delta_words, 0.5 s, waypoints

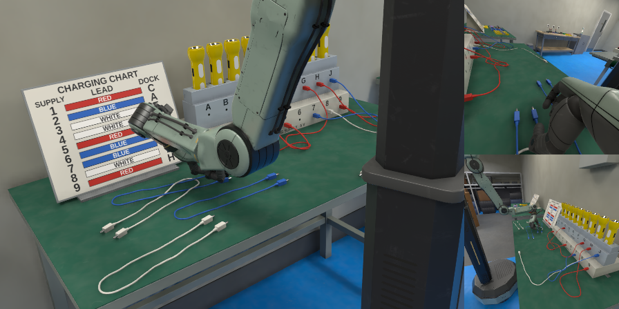R -85 567 1168, 10 90 42, 98 -1 -21, 22, tips 22 28 128, 22 85 130, 8 52 89, -14 49 80. Base. Camera 599, -3 40 92, 100 7 0

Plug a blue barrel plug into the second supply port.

R down 5 near 1 tipaway 0 open 1t500500501i500499500m500501499r500500499 B500500500
